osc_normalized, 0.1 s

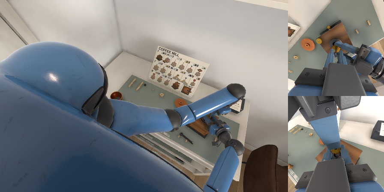R 583 -48 162, 60 65 -47, 74 -68 0, 31. L 588 -43 210, 0 0 -100, -63 -78 0, 16. Base. Camera 82 47 882, 40 37 -84, 67 -74 0

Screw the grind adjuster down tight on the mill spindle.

[0.000, 0.000, 0.000, 0.000, 0.000, 0.000, 0.57, 0.003, 0.002, 0.001, 0.000, 0.000, 0.000, 1.00, 0.000, 0.000, 0.000]
